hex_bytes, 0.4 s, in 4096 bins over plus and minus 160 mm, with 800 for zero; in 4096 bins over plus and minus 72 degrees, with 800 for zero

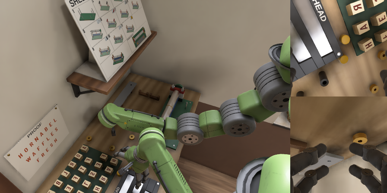R -151 796 653, -12 77 63, -98 1 -20, 31, tips 18 -24 147, 18 23 147, -18 23 147, -18 -23 147. L -47 768 366, -31 94 14, -64 -31 71, 126, tips 18 74 146, 18 -74 147, -18 -74 147, -18 73 147. Base. Camera 1678, 1 71 71, 100 -2 0

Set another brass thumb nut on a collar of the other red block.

A055B76AD82F9B4985B138008008008008008008008008008008008008199D08B17DE7F26A42E08007358058008B78058008B3803800748805800800800
